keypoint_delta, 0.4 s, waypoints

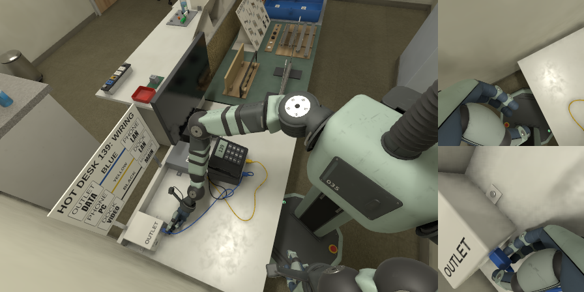R -294 893 182, -58 4 -82, -16 97 17, 24, tips 14 29 104, 18 64 106, 2 66 108, -8 28 56. L 106 543 42, -9 69 72, 1 -72 69, 25, tips 13 -26 104, 18 -64 105, 3 -64 105, -8 -28 56. Base. Camera 942, -8 84 54, 100 10 0

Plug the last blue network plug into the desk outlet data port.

R524436528513509489505515500t500500500i500500500m499506500r500500500 L500500502t500500500i501500500m499500500r500500500 B500500500
